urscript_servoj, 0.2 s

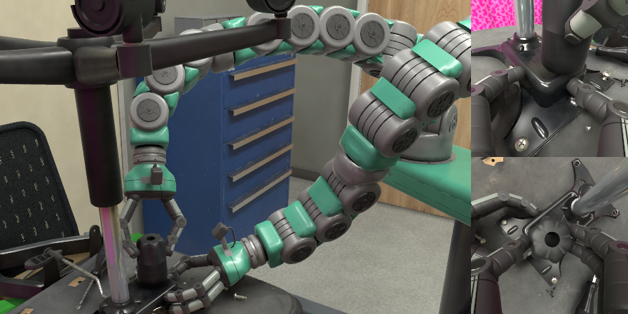R joints -26 21 19 9 16 23 -11, 819 -69 837, 17 48 -86, 99 -11 13, 42, tips 0 -30 145, 12 30 147, -12 28 147. L joints -44 20 27 27 -7 -22 65, 793 -46 763, 95 -14 -29, -14 -99 0, 53, tips 0 29 145, 12 -37 146, -12 -45 146. Camera 1036 697 1281, -42 -85 -33, -90 44 1
servoj([-0.4491, 0.3721, 0.3381, 0.1596, 0.2708, 0.4079, -0.1948]) # right
rq_move(170) # right
set_thumb([0.000, -0.030, 0.145]) # right
set_index([0.012, 0.030, 0.147]) # right
set_middle([-0.012, 0.028, 0.147]) # right
servoj([-0.7596, 0.3471, 0.4743, 0.4682, -0.1152, -0.3898, 1.1363]) # left
rq_move(148) # left
set_thumb([0.000, 0.029, 0.145]) # left
set_index([0.012, -0.037, 0.146]) # left
set_middle([-0.012, -0.045, 0.146]) # left

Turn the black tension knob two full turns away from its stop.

servoj([-0.4490, 0.3701, 0.3383, 0.1623, 0.2672, 0.4044, -0.1868]) # right
rq_move(204) # right
set_thumb([0.000, 0.002, 0.132]) # right
set_index([0.012, 0.004, 0.138]) # right
set_middle([-0.012, 0.003, 0.138]) # right
servoj([-0.7618, 0.3478, 0.4737, 0.4665, -0.1181, -0.3880, 1.1400]) # left
rq_move(179) # left
set_thumb([0.000, 0.026, 0.144]) # left
set_index([0.012, -0.031, 0.146]) # left
set_middle([-0.012, -0.039, 0.146]) # left
